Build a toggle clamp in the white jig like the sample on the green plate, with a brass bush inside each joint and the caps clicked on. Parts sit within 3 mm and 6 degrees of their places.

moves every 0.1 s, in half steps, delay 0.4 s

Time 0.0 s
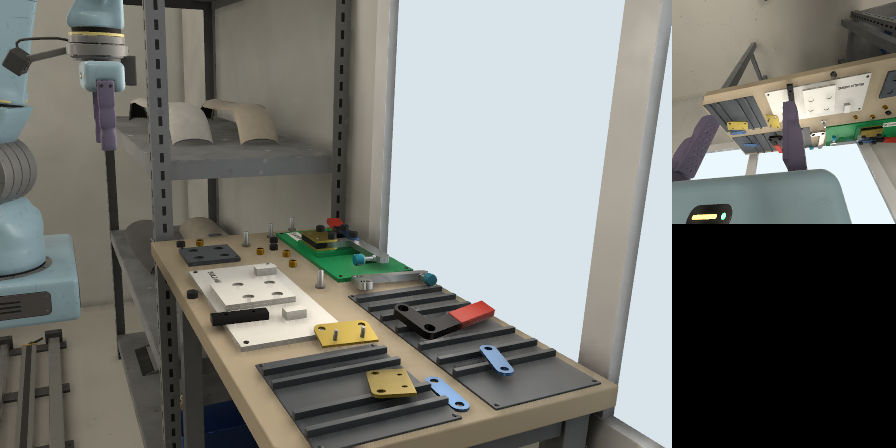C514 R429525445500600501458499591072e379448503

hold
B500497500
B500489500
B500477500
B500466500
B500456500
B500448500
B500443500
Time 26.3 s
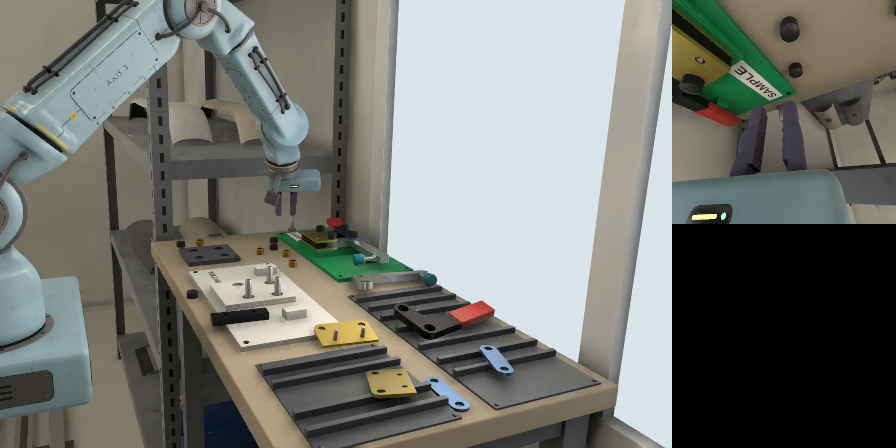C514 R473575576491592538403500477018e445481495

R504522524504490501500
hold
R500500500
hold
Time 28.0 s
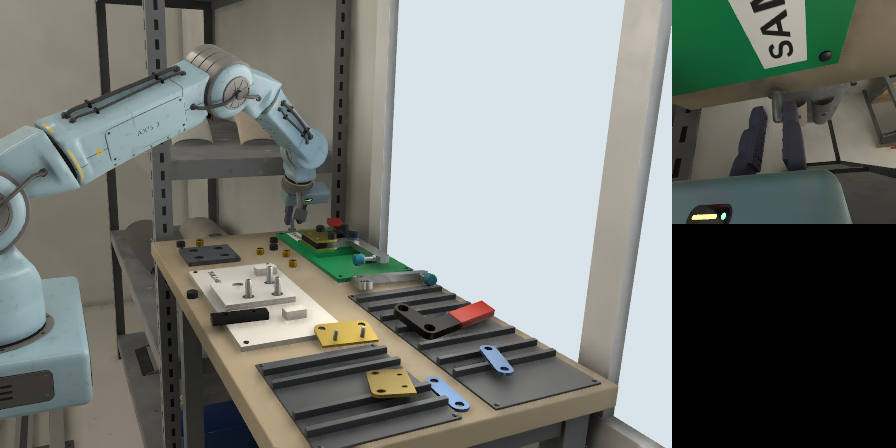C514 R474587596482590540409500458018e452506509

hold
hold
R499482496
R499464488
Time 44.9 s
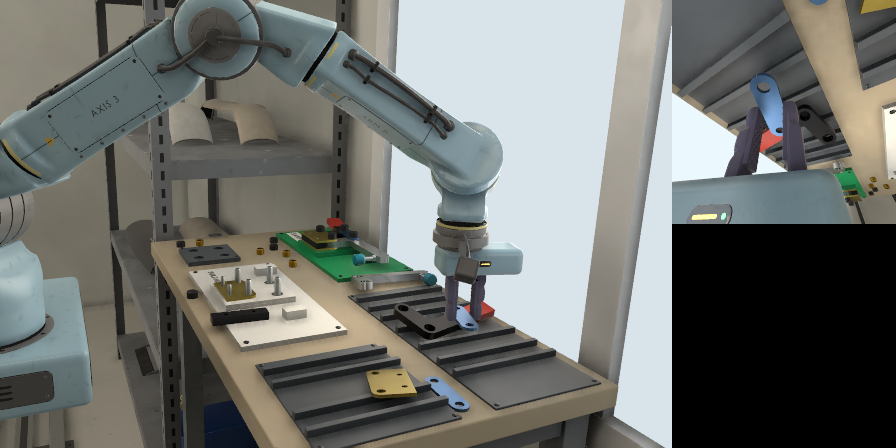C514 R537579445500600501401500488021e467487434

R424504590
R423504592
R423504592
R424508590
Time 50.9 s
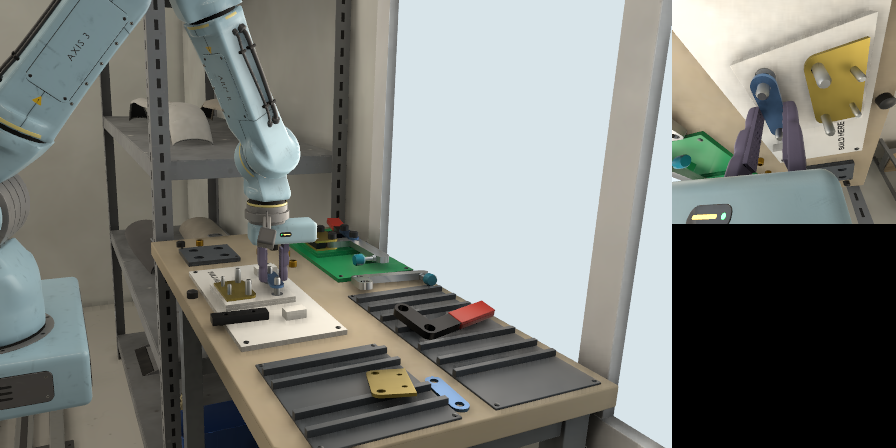C514 R474585486499600500406499467021e443464458

hold
R500500500500500500510
R500500500500500500509
hold
hold
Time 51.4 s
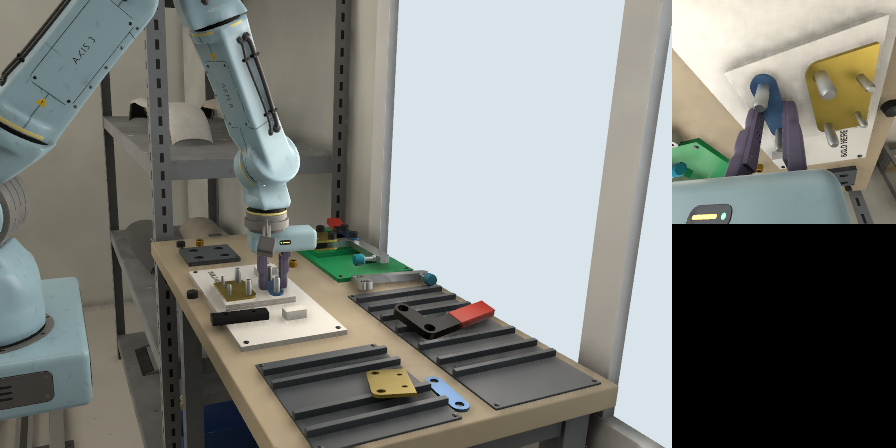C514 R474587486499600500406499467021e444465459

hold
hold
R498486501
R497470503500502500500
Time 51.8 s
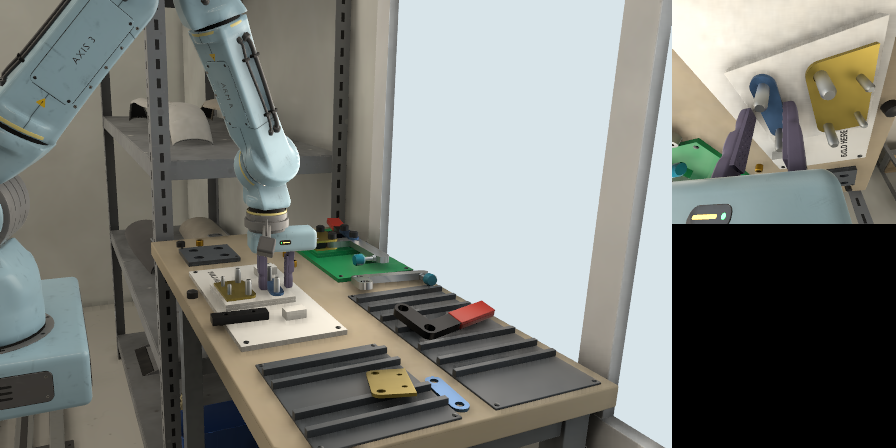C514 R474587486499600500406499467030e444465459

R498458517499510498500
R504456538500520500495
R508470572500532500500
R514486602500542500500
R514498618500546500500
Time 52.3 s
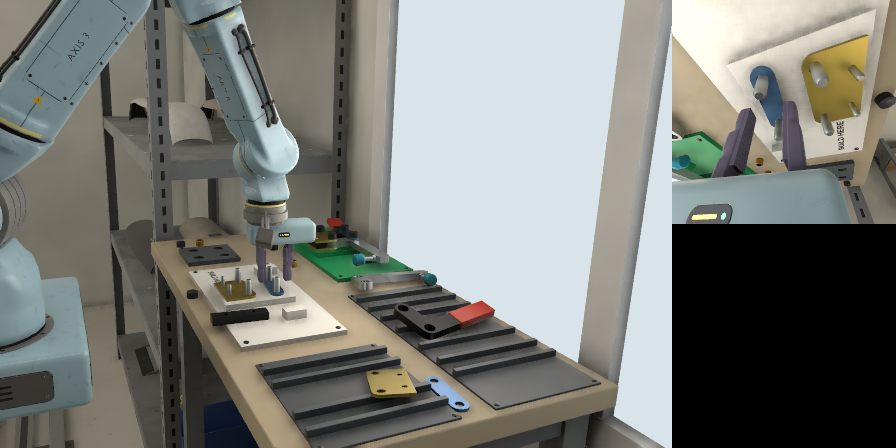C514 R474582487499600500405500470030e440462458

R514506618502546499500
R514514616502546499500e506536587
R513522606502544499500
R507530577500534500500
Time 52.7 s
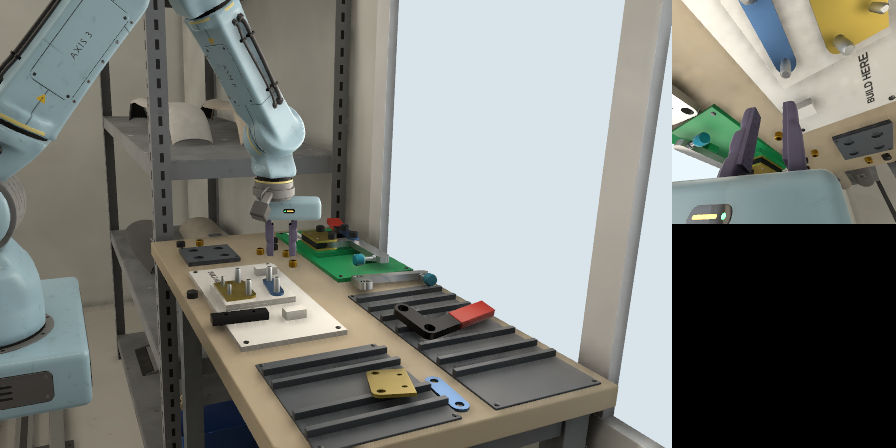C514 R476578507499600500400499499025e439464470

R506534540500522500500
R504522515
hold
hold
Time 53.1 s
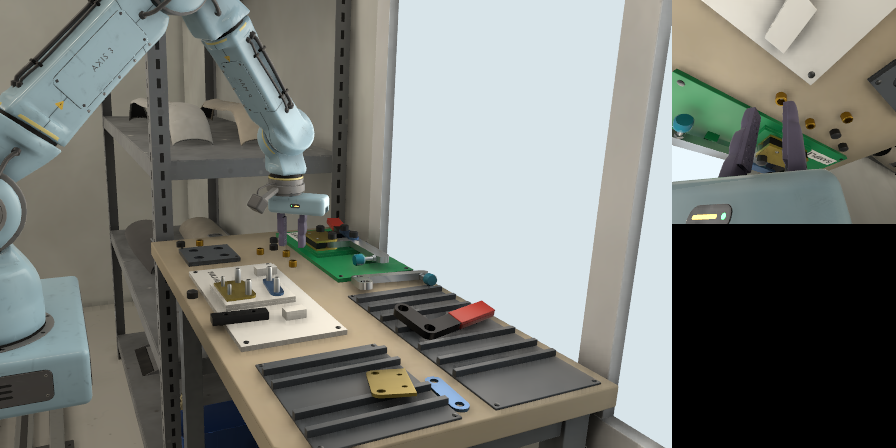C514 R478582529500600501404499529025e441472486

hold
R499512498
R501522498
R502530499
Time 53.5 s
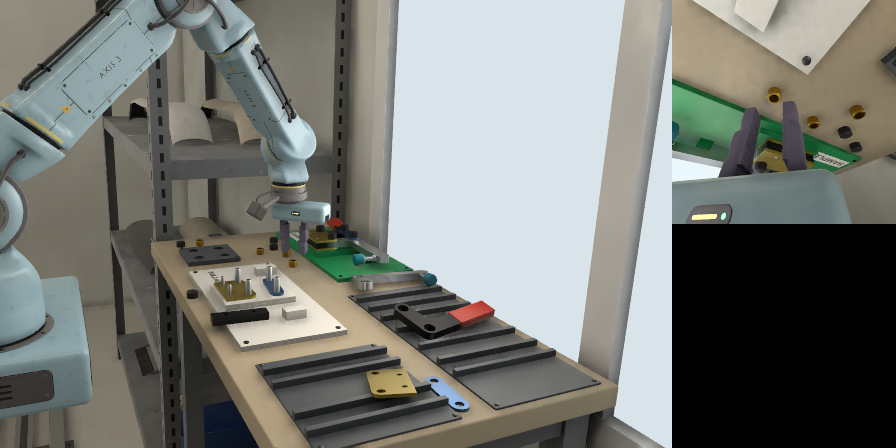C514 R479585531500600501406500533025e442474489

R500528500
R500518500
hold
hold
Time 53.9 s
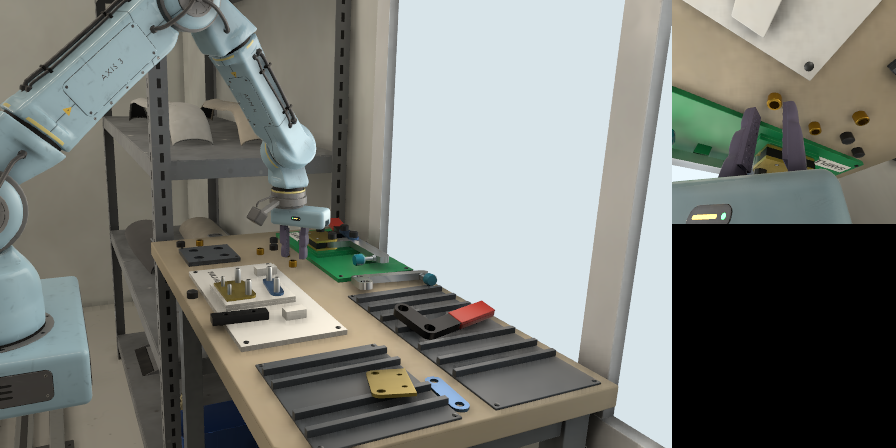C514 R479589530500600501406499533025e443477490

R500500500500502500475
hold
hold
hold
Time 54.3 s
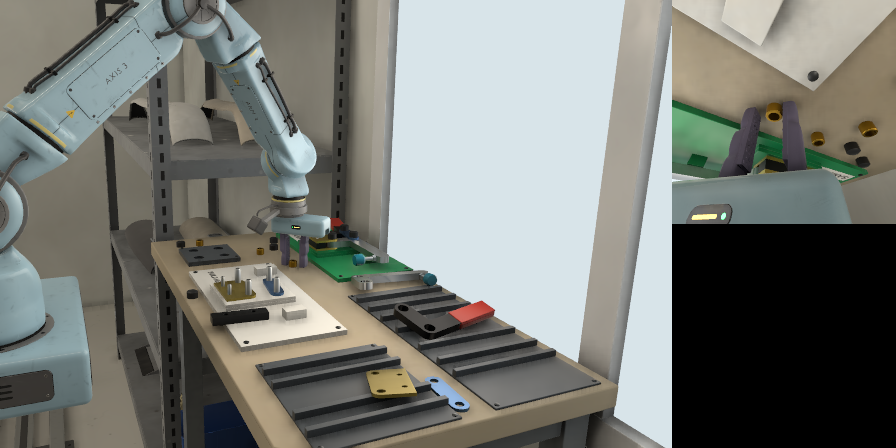C514 R479591530500600501406500534025e444478491

hold
hold
R499482498500502500500
R500464492500508500500
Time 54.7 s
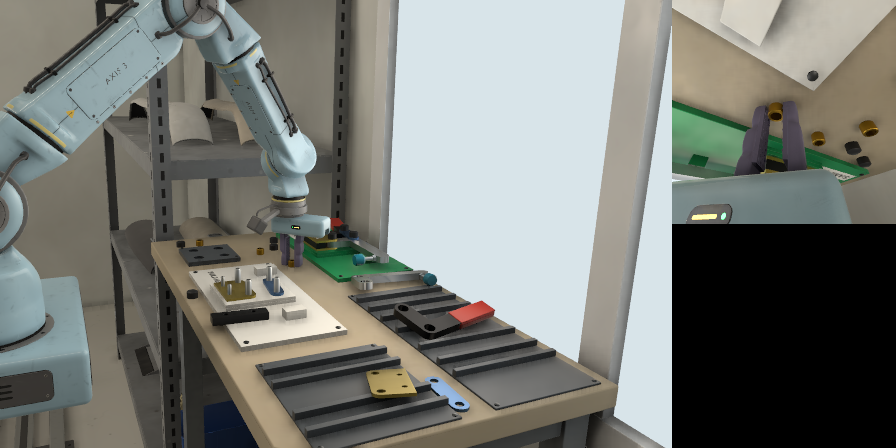C514 R479591530500600501406500534014e444478491

R498454461500520500500
R498456430500534500500
R498462405500544500500
R499468393498548501500
R499474386499550502500
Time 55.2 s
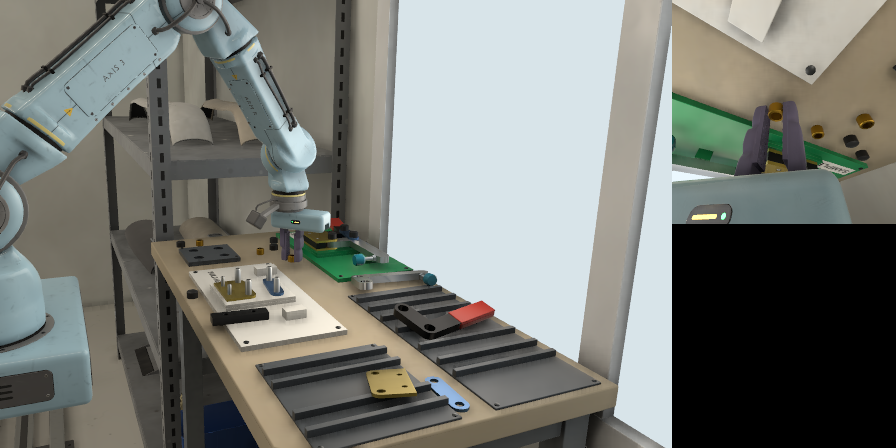C514 R479586529500600501408500538014e441473487

R499478386498550501500
R498486389498546501500
R497494400498542501500
R500508428501532502500
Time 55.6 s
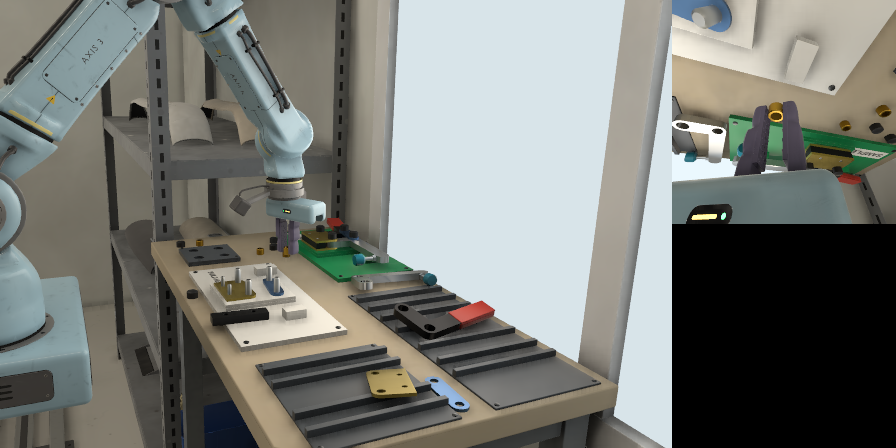C514 R479578508500600500425500566014e436464476

R500518461501522502500
R500516484498510501500
hold
hold
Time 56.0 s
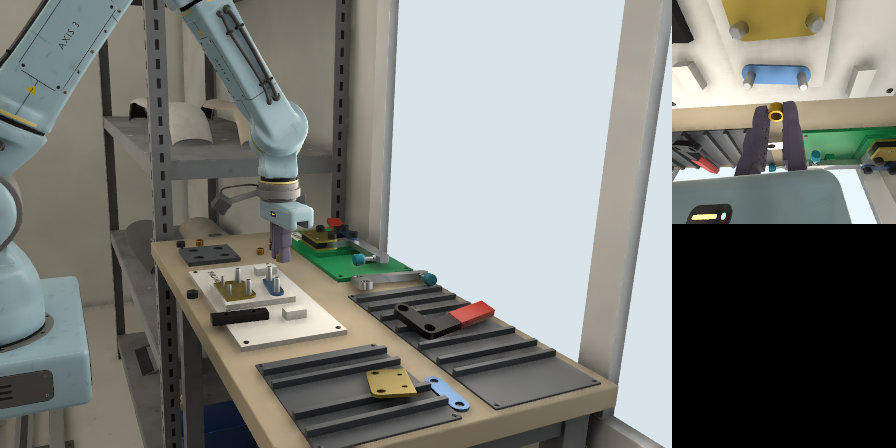C514 R478576486500600500451500587014e434460467

hold
R500506500
R498510501501500498500
R498516501
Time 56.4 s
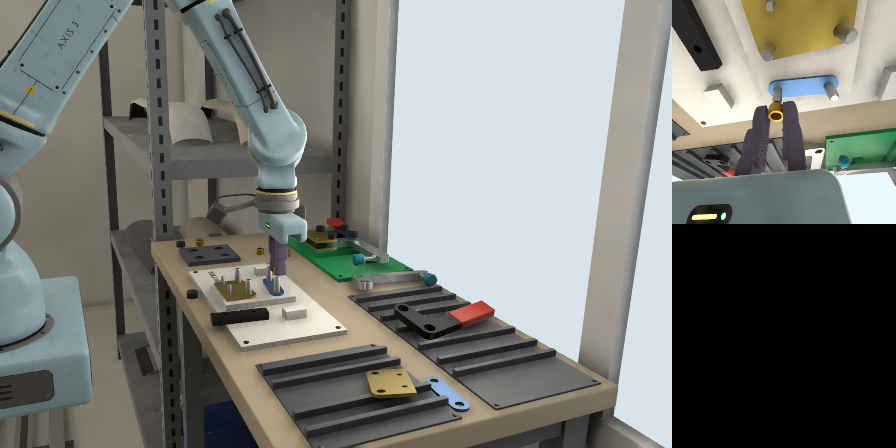C514 R478578482499600499457500590014e435460467

R498520499
R500526500
R501528502
R500518500
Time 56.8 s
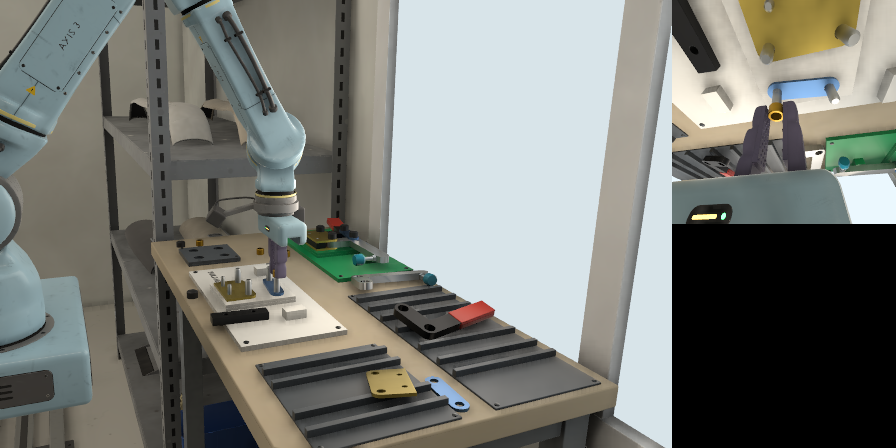C514 R478580482500600500457500590014e436461467

R500508500
hold
hold
R500500500500500500510
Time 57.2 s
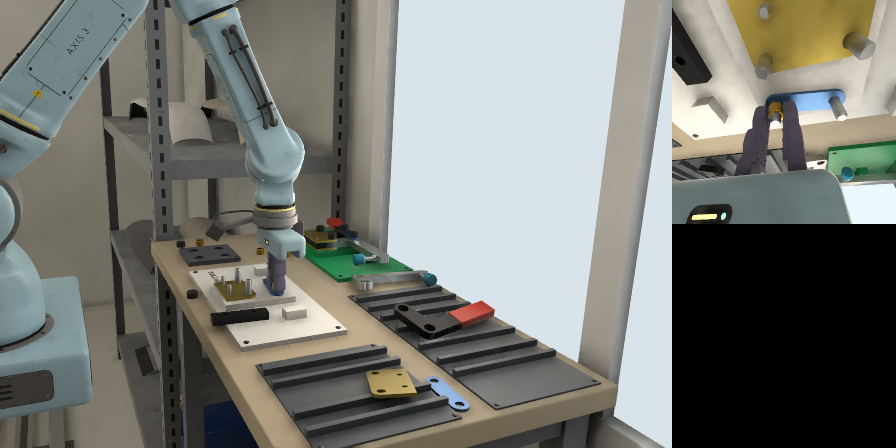C514 R478586482500600500457500590014e440464469

R500500500500500500509
hold
hold
hold
hold
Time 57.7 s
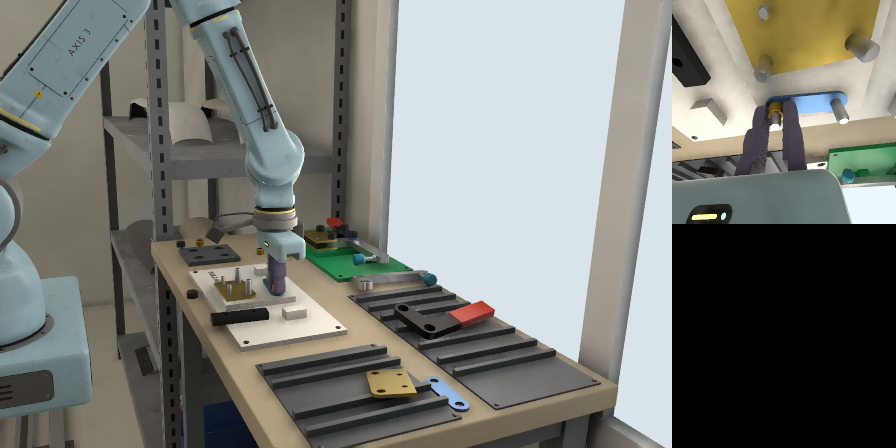C514 R478586482500600500457500590020e440464469

hold
hold
hold
R499484502
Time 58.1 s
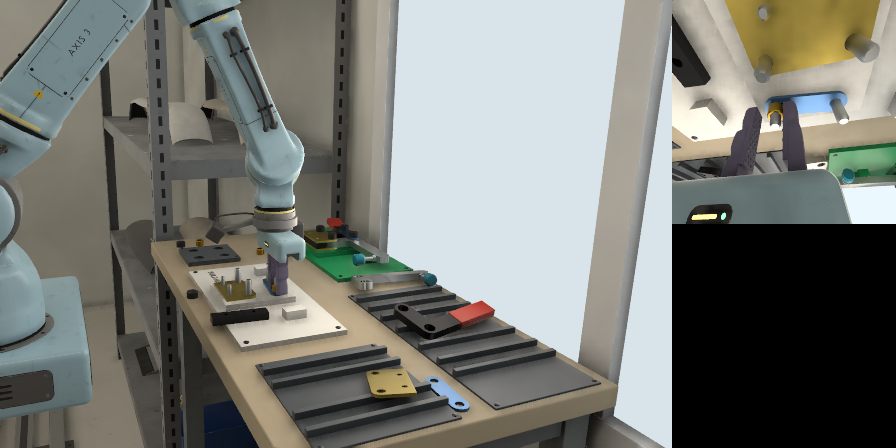C514 R478586482500600500457500590023e440464469

R498468509
R497460528
R498464554
R497478592
R497492616
R496502629501500502500
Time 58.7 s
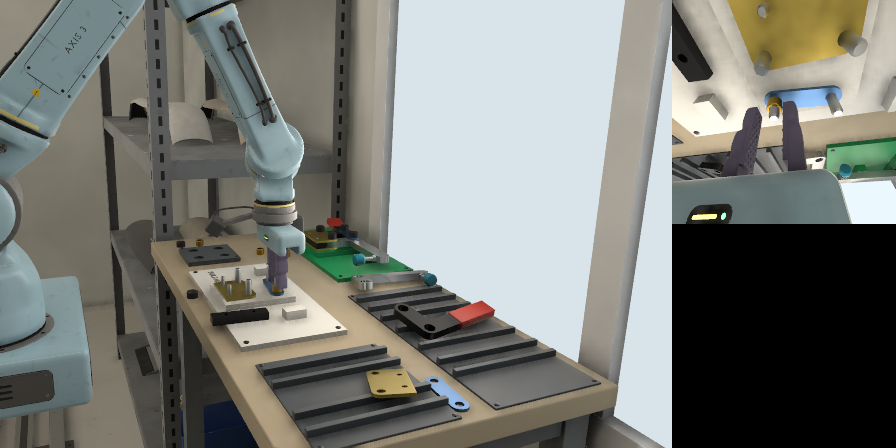C514 R478580485501600500458500591023e435461469

R495504632
R494506630502500499500
R494508630
R495512625
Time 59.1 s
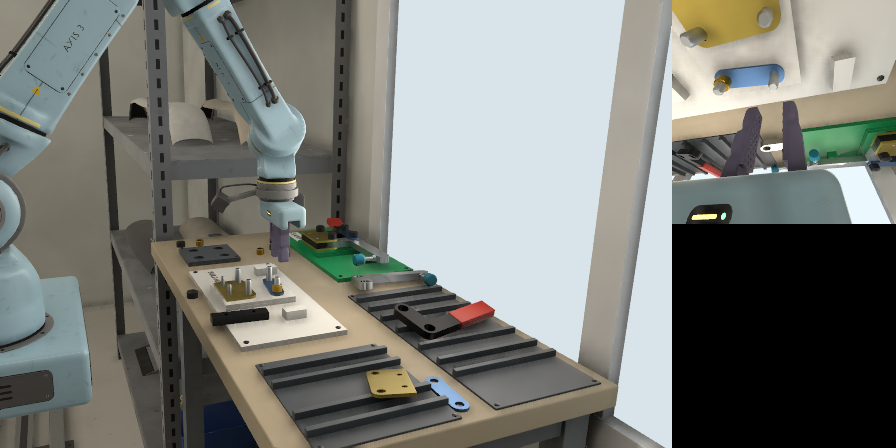C514 R477577504500600500457500591023e432464480

R497520616
R497528583502500501500
R498532548
R501522518502500499500
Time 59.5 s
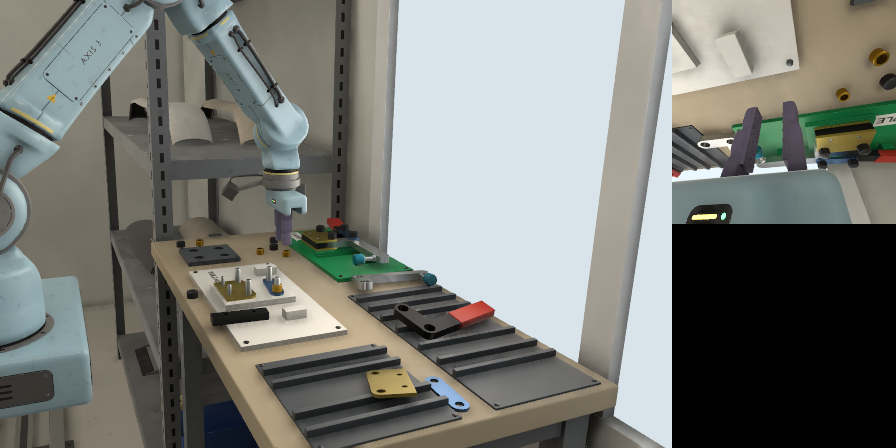C514 R476578532500600500457500591023e432472496

hold
hold
hold
R500500500
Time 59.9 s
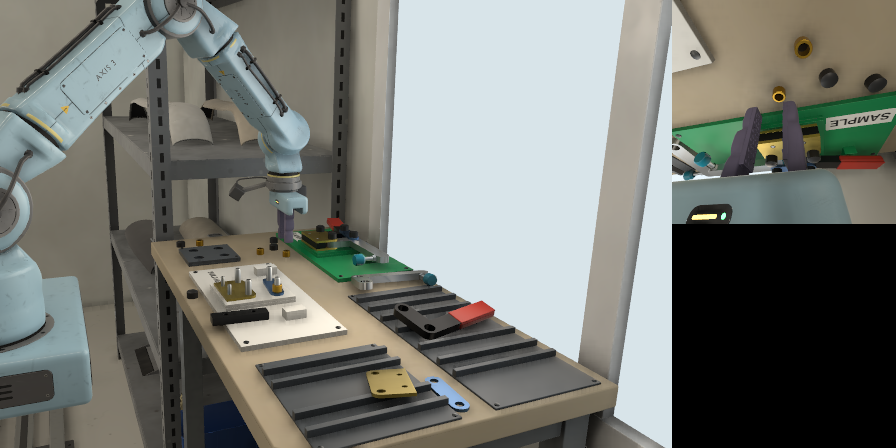C514 R475585548500600501458499591023e433480504

hold
R500506500
R502516499
R504526499
